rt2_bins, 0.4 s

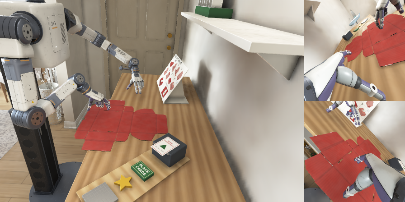R 267 75 875, 0 0 -100, 97 26 0, 96, tips 15 -12 123, 24 106 124, 7 106 125, -10 40 66, -21 39 60. L 475 324 884, 7 -23 -97, -30 92 -24, 96, tips 61 31 105, 26 -131 109, 4 -146 108, -12 -52 95, -24 -48 84. Camera 574 -954 1485, 2 89 -46, 100 1 6

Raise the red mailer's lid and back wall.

0 129 129 114 130 123 128 0 128 128 128 128 128 128 128 128 128 128 128 128 128 128 128 128 128 112 128 128 128 0 140 126 120 129 120 120 128 124 125 127 117 135 126 119 133
